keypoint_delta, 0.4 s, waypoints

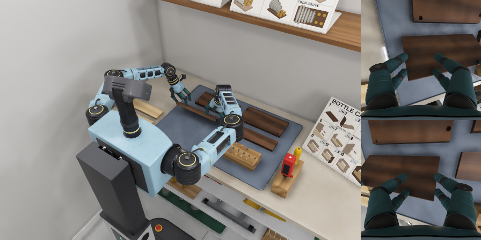R 95 1192 1226, -16 95 28, 79 29 -54, 50, tips 19 -33 131, 19 33 131, -19 37 131, -19 -33 131. L -76 1192 1354, 31 95 -9, 73 -30 -61, 49, tips 19 33 131, 19 -33 131, -19 -36 131, -19 34 131. Base. Camera 1291, -6 71 71, 100 8 0

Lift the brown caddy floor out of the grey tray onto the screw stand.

R496499502496497504502501499t500500500i500500500m500468493r500500500 L503499497505498497498502502t500500500i500500500m500530492r500500500 B500500500
